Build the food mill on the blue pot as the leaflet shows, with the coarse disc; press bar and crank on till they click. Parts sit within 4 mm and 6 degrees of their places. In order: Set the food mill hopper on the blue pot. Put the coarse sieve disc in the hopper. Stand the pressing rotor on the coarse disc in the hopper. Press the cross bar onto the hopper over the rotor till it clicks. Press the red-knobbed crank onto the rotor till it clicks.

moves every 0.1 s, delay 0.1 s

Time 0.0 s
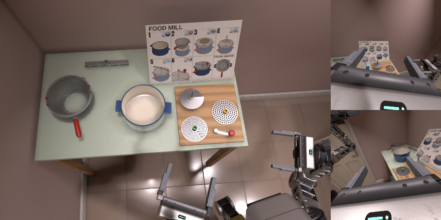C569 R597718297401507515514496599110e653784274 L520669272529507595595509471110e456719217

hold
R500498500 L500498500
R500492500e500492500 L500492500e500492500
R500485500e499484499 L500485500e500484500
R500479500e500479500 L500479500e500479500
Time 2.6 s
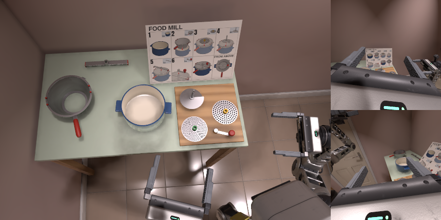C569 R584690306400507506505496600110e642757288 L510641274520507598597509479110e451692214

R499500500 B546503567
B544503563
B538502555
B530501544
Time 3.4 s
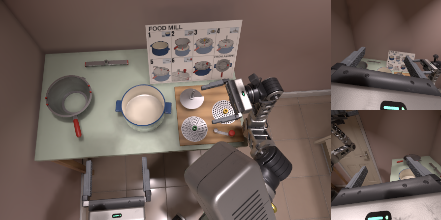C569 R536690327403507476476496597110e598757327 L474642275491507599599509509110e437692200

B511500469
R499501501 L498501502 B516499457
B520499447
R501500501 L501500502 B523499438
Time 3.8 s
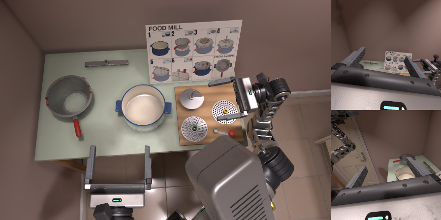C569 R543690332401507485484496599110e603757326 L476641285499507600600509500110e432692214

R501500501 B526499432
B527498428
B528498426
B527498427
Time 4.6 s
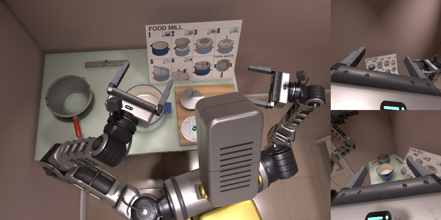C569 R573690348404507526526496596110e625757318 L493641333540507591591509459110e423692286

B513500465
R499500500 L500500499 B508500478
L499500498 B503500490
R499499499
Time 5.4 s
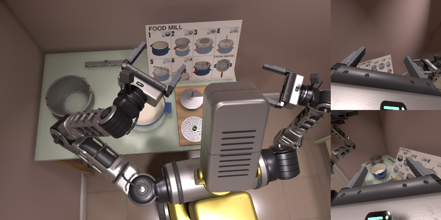C569 R582690350407507537537496593110e631757314 L501641344550507586586509449110e426692305

R499505503499500498460 L497508505498498502460
R498511508498499495460 L493519512495496504460
R496521515497499491460 L486534521492494507460
R495531519495499487476 L480546527489492510468
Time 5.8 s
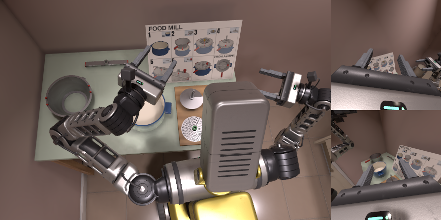C569 R581694352408512536536496593070e632757314 L499647347547513588587510452065e425693305

R494539520494498483500 L476553528487490511500
R495545519493498480500 L474555527486489512500
R497549515493499479500 L471556524485489513500
R498551510493499479500e510494496 L469556520485489513500
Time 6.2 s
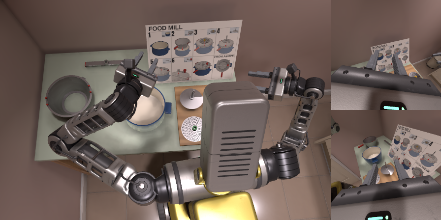C569 R578712361414540531532496594046e636754312 L488670360529538588591517463038e422700300

R499551504492498479500e517490493 L467556516486488513500
R500551500492498479500e523484490 L465556513486488512500
R502551496493498479500 L463555509485488512500
R503550492493498479500 L461554505485489513500
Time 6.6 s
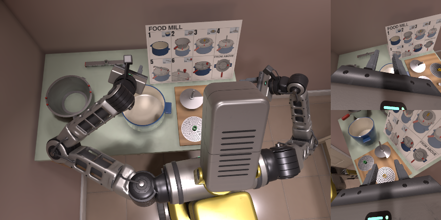C569 R578732363428565524529497596046e644750309 L475692366508557582593526473038e419705295

R504549488493498480500 L460553501486489513500
R504546485494498482500e511491494 L460553498486489512500
R504539485494499484500e513487497 L459552494486489512500
R504531487495499487500 L458550491486489512500
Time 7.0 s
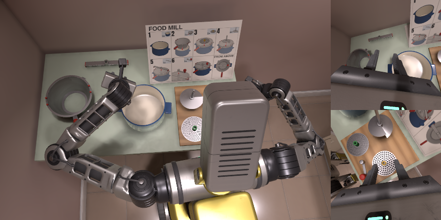C569 R580756357453587513525499597046e648746306 L455719366480574564590540482038e417709289

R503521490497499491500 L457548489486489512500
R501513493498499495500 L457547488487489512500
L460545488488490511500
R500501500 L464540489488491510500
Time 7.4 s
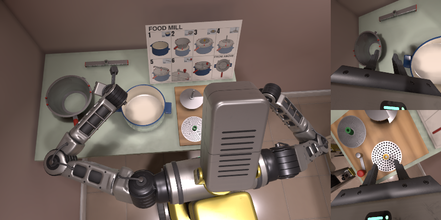C569 R581764353464593509523500597046e650744306 L436741361457579543584553487038e416712284

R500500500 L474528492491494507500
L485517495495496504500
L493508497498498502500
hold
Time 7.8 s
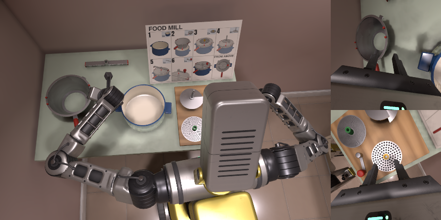C569 R581764353463593509523500597046e650744306 L426752358446579529580559487038e416715282

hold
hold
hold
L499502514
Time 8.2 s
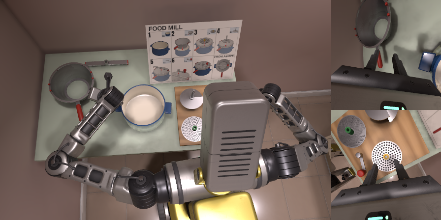C569 R581764353463593509523500597046e650744306 L426752358446579529580559487038e416715282

L497505530
L495509541500500501500
L493513544
L487519535
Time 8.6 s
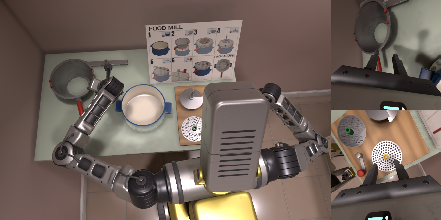C569 R581764353463593509523500597046e650744306 L424755372445579529579560487038e420718290

L483525523501500500500
L483525513
L486520508
L493511504
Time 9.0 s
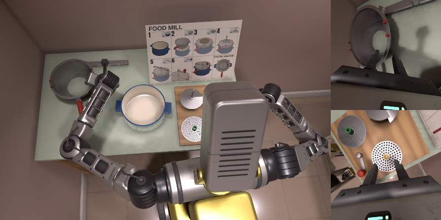C569 R581764353463593509523500597046e650744306 L417765381445579529579560488038e424721297

hold
hold
hold
L500500505
L501500510
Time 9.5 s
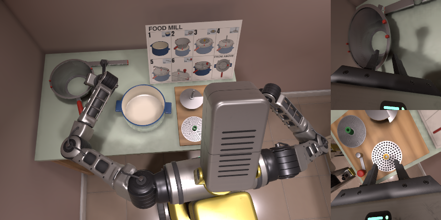C569 R581764353463593509523500597046e650744306 L416766381445578529579560488038e424722297

L502500513
L501500511
L500500506
L500500502
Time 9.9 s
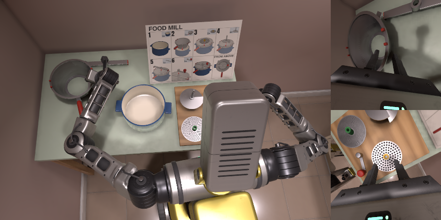C569 R581764353463593509523500597046e650744306 L417766386445579529579560488038e427722301

hold
hold
L500500500499500499462
hold
L500500500500500500500
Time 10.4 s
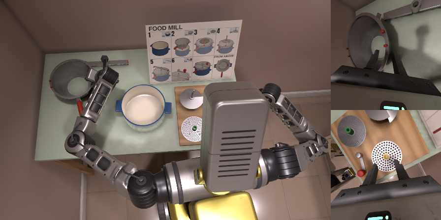C569 R581764353463593509523500597046e650744306 L417767387446579529580559487026e427722301

hold
L500496500
L500487500
L502470500
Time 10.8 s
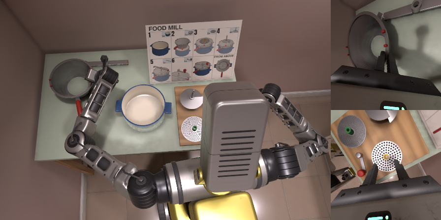C569 R581764353463593509523500597046e650744306 L417766387446579529580559488008e427722301

L505453498
L514445494500501501500
L523446488500503501500
L533454483500505502500
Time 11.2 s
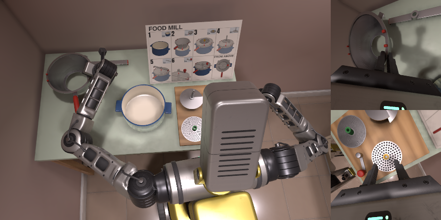C569 R581764353463593509523500597046e650744306 L419752386447580529580558487008e425716302

L541464478500506502500e496480500
L548475475501506501500e495475499
L551485473500507501500e498475502
L553493472500507501500e501474505
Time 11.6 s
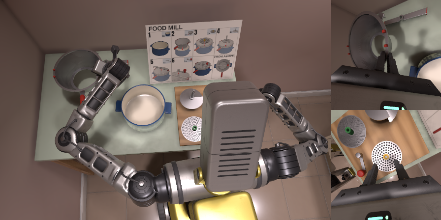C569 R581764353463593509523500597046e650744306 L437733377450580533579558481008e423707302

Re500499499 L554497472500507501500e505472509
L555499471500507501500e511469514
L555500470500508501500e516465517
L554499471500508501500e522463520
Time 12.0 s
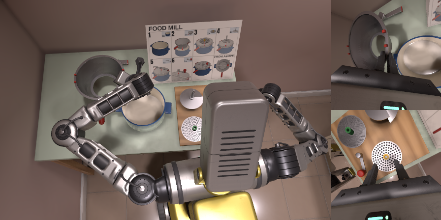C569 R581764353463593509523500597046e650744306 L461731364453580539577558473008e425696305

L554499471500507501500e530459523
L554502471500507501500e539456524
L553506472500507501500e546456523
L544518476500506502500e545476525
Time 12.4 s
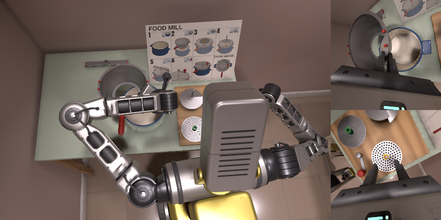C569 R581764353463593509523500597046e650744306 L484732352458580543573558464008e437678314

L531533482500504502500e537502526
L518537490500503501500e525515521
L507528496e514514513
L501515498e507509507
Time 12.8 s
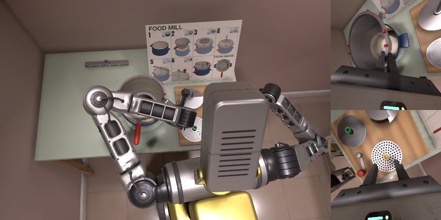C569 R581764353463593509523500597046e650744306 L498742345460580546570558460008e452676324

L500505499e504503503
Le503499501
hold
hold
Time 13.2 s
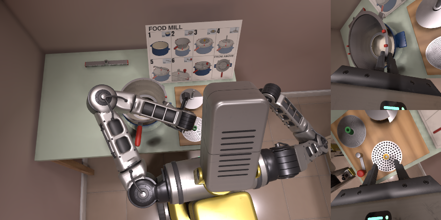C569 R581764353463593509523500597046e650744306 L499748344461580546570558459008e453678326

L500499500501500502500
hold
hold
hold
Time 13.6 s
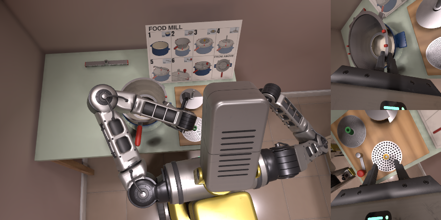C569 R581764353463593509523500597046e650744306 L499748344461579547570559459008e454678326

R497510501 L500501501501498502500
R493521502 L501503502502496502500
R490529503 L501505502502496503500e510499505
R489531503501501499500 L500506501502497503500e511497505
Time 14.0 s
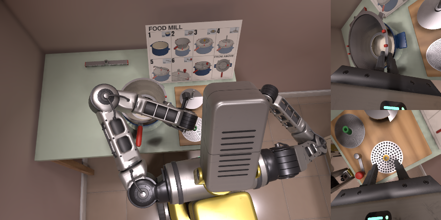C569 R579768353463593508523500597046e649746305 L499749345459579546571559462008e455679327

R490526502 L500508500e510496504
R493518502500500500500 L500510499501499502500e508496504
R496509501 L500508499e506499503
L500505500e503501503
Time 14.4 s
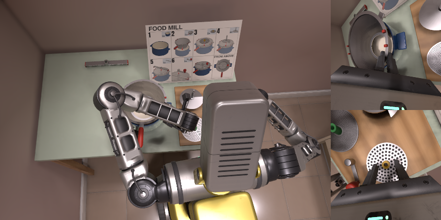C569 R575780355464593509524500597046e646750303 L499753345456577546571561465008e459678328

L500504500e501501503
L500503500e501500502
Le501501502
hold
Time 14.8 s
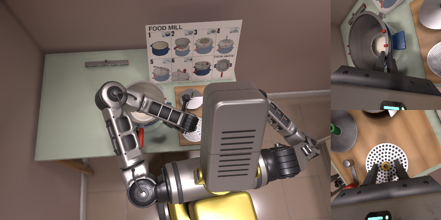C569 R575780355464593509524500597046e645751303 L499755345456577546571561465008e460679329

hold
hold
L500499498
L499500497
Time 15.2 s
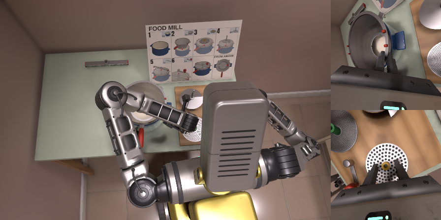C569 R575780355464593509524500597046e645750303 L499755345456577546571561465008e460680329

hold
hold
hold
R500500500500500500460 L500500500499500500510
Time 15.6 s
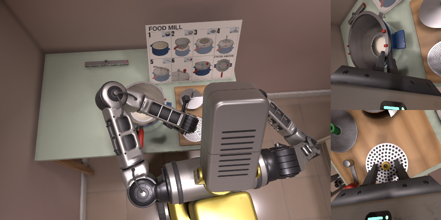C569 R575780355464593509524500597046e645750303 L499756344456577546571561465008e460680329

R500500500500500500460
R500500500500500500468
hold
R500496500 L502496498
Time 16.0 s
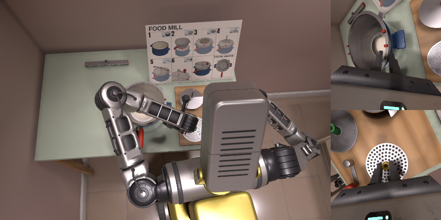C569 R575780355464593509524500597020e645750303 L499756344456578545571561465018e460680329

R500488500 L506488495
R498474500 L507478494501499498500
R494459500 L504468496502497496500
R485450500e495484538 L492468507502494494500
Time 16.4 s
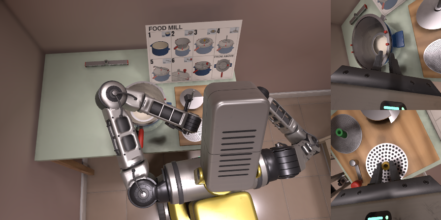C569 R574772355464593509524500597020e645749306 L501749342457578546573560466018e460677329

R473450500500501500500e493473550 L474478525503492492500e461489476
R462456500e485469555 L461488538504490490500
R453464501500500501500e474470554 L457494541504490490500
R448473501500500501500e464473550 L458498541505490490500
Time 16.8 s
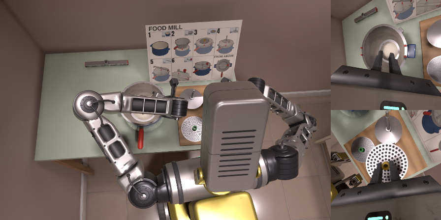C569 R561752354464593509525500597020e641739326 L489740354461581544583551479018e445673319

R444481501e455478544 L458501542505490490500
R441487501e450482536 L458505542505490490500
R440490501 L458508541505491489500
R440492500500501501500 L459512541505491489500
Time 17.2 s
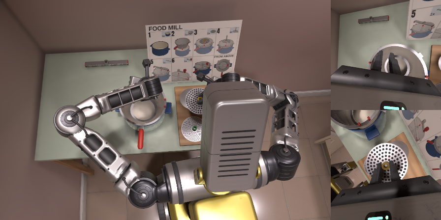C569 R539745355464593509525500597020e622729346 L473740370467583544591540494018e432679309

R440493500 L460516541505490490500
R440493501 L461519540505490490500
R439493501 L462522539505490489500
R439494501 L463525538505490489500
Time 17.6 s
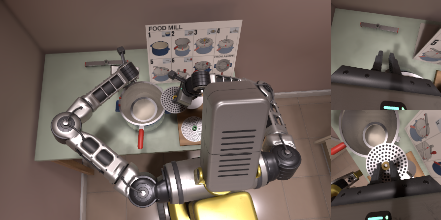C569 R510741354464593509526500597020e596725353 L452748390474585546597523512018e427687306

R440498501501501501500 L464528538505491490500e507517512
R446511501 L467528536504491491500
R455529500 L469525533504492491500
R469543501 L476520527504494492500
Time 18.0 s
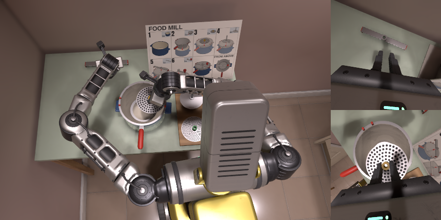C569 R485744354465593510527499596020e573720351 L436759406480586547596507527018e429695310

R483548501 L485514519503495495500
R493542500 L494508511
R498529500e501518493 L499503505501499499500
R500516501
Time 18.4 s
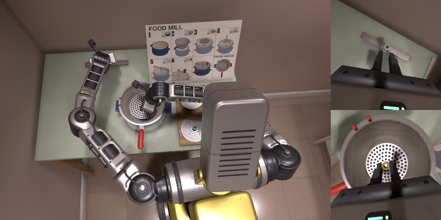C569 R478763355464593510527499596020e568727347 L429765413483585549594500533018e434701315

R500506500
R500501500500501500500
R500500500
hold
